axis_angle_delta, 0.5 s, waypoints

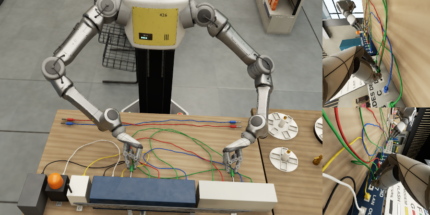R 727 -69 65, 83 -1 -56, 1 100 0, 1, tips 16 38 135, 18 62 137, 7 49 67, -12 47 60. L 729 369 65, 83 -1 -55, 1 100 0, 2, tips 16 -38 134, 18 -62 135, 7 -49 68, -11 -46 60. Base. Camera 1385 49 1246, -65 0 -76, -3 100 3

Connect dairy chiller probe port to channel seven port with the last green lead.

right position: 1.8 0.1 -1.4; rotation: 0.41 -0.91 0.08 0.1; gripper: 0.0; thumb: 0.3 1.7 -0.6; index: 0.2 -1.7 -0.6; middle: 0.0 0.0 0.0; ring: 0.0 -0.1 0.0
left position: 1.8 0.1 -1.4; gripper: 0.0; thumb: -0.5 -1.1 -0.3; index: 0.2 1.1 -0.4; middle: 0.0 0.1 0.1; ring: 0.0 0.1 0.2
base: 0.0 0.0 0.0
